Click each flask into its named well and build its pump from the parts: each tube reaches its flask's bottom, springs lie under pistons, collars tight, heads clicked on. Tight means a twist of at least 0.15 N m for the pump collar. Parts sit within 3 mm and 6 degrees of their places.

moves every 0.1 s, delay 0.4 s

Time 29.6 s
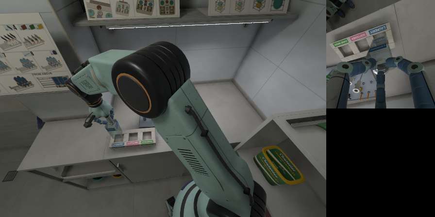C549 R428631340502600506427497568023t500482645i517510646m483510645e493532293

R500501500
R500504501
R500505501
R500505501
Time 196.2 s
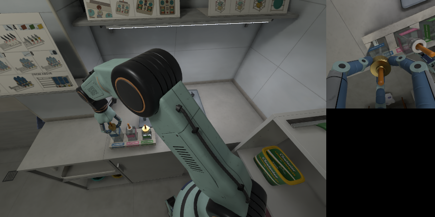C549 R428642340500600500568500427032t500476646i521512646m480512646e490537297

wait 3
R501498500
hold
hold
R501499500500523500500t500531482i464479473m537478471
R500501500500547500500t500532481i463478471m538478469
R501501500500555499500
R501502500500555499500m537477470
R500503500501555499500
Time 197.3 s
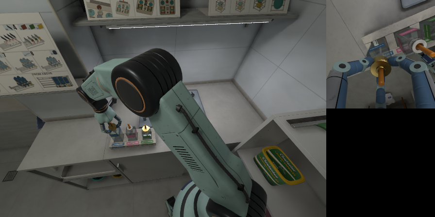C549 R428642340500600500558500418032t500476646i521512646m480512646e490536297

R500503499501555499500
R500503499500555500500
R500503500500555500500
R500503500500555499500
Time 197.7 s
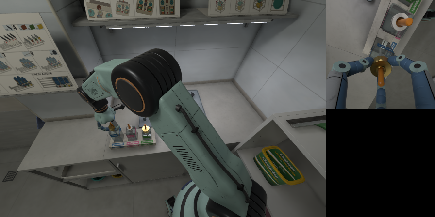C549 R428642341500600500479500402032t500476646i522512646m481513646e490537298

R500503500500555499500i462480472
R500503500500555500500
R500503500500555500500
R500503499500555499500
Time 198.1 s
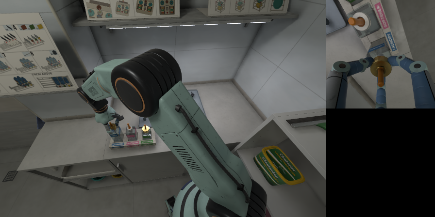C549 R428642341500600500408500460032t500476646i522512646m481513646e490537298

R500503499500555499500
R500503500500555500500
R500503500500555500500
R500503500500555499500
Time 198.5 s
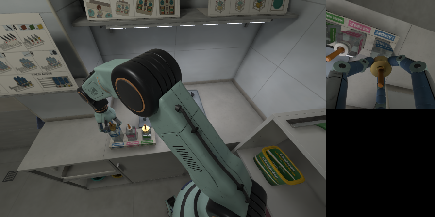C549 R428642341500600500409500541032t500476646i522512646m481513646e490537298

R500503500500555499500m536476471
R500503500500555499500
R500503499500555499500
R500503499500555500500
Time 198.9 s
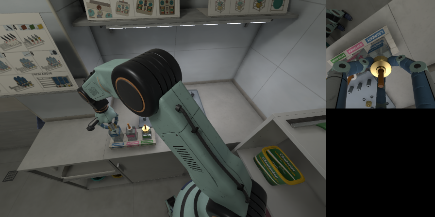C549 R428642341500600500459500591032t500476646i522512646m481513646e490537298

R500503500501555500500
R500503500500555499500
R500503500500555499500
R500503500500555499500
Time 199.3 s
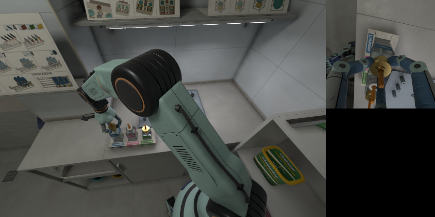C549 R428643341499600500541500591032t500476646i521512645m480512646e490537298

R500503499500555500500
R501503500500555500500
R501503500500551499500
R500503500500533499500
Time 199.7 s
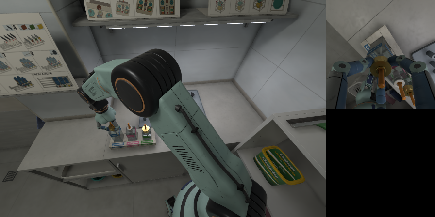C549 R428643341500600500598500521032t500476646i521512645m480512646e490537298

hold
hold
hold
R501502500t500517493i478489489m521486489
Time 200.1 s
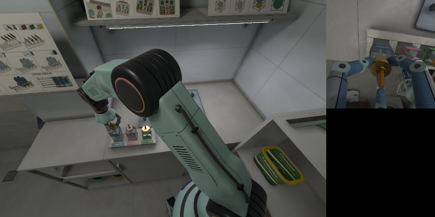C549 R428643341500600500593500463032t500476646i521512645m480512646e490537298

R501501500t500500501i499500500m501500500
R500500500t500498500i502501500m499501500
R500500500t500496500i503502500m497502500
R500500500t500496499i503502500m497502500
R500499500500496500500
R500499500500477500500m497501500
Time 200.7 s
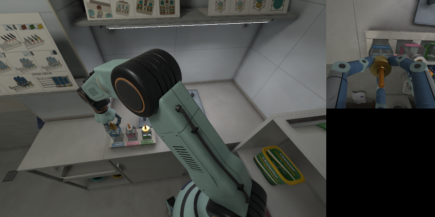C549 R428642341500600500592500462036t500474647i523513646m478513647e490537297

R500499500500457500500t500499500i501501500
R500500500499449500500t500499501m498501500
R500500500499446500500t500499501
R500500500499447501500i501500500m499500500
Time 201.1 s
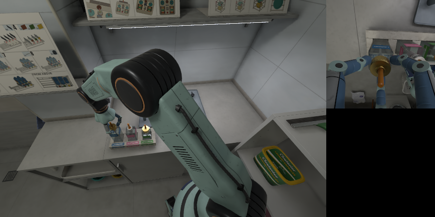C549 R428642341500600500597500476043t500470646i526515646m475515647e490537297

R500500500500446501500t500499500
R500500500500447501500
R500500500499446500500
R500500500499446500500
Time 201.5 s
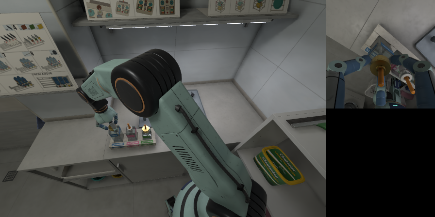C549 R428642340500600500585500553046t500469647i527515646m473516647e490537297

R500501500500446500500
R500500500500447500500
R500500500500446500500
R500500500499446501500
